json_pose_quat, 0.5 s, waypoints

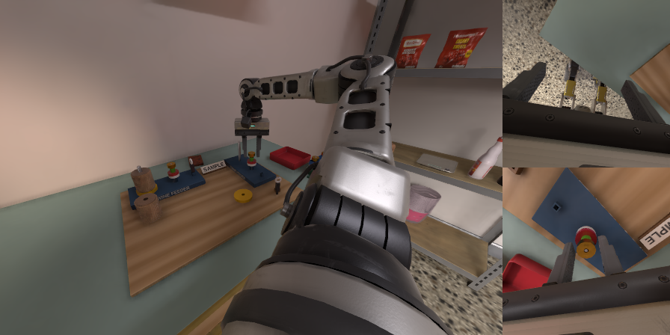R 313 -578 93, 0 0 -100, 89 46 0, 35. L 429 91 287, 0 0 -100, 0 -100 0, 110. Base. Head -65 30. Camera 79 -82 347, 37 -78 -50, -90 -43 0
{"right": {"position": [0.313, -0.578, 0.093], "rotation": [0.000, 0.518, 0.855, 0.002], "gripper": 0.035}, "left": {"position": [0.429, 0.091, 0.287], "rotation": [0.000, 1.000, 0.000, 0.000], "gripper": 0.110}, "base": [0.000, 0.000, 0.000], "head": [-1.128, 0.519]}

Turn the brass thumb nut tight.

{"right": {"position": [0.313, -0.579, 0.093], "rotation": [0.001, 0.013, 1.000, 0.002]}}
